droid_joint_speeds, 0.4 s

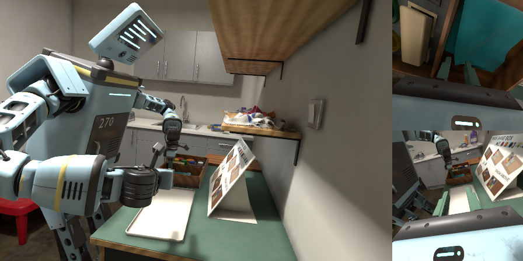R joints 50 64 -48 98 -30 68 -94, 407 -229 1020, -9 98 -17, 100 9 1, 39. L joints 84 71 -107 131 -120 69 77, 283 309 835, -1 0 -100, 18 -98 -1, 32. Torso joints 486. Base. Camera 613 -847 1259, -17 97 -15, 98 18 9

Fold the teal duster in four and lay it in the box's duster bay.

[0.00, 0.00, 0.00, 0.00, 0.00, 0.00, 0.00, 0.65, 0.05, -0.05, -0.13, -0.05, -0.05, -0.08, 0.03, 0.71, -0.001, 0.000, 0.000, 0.000]
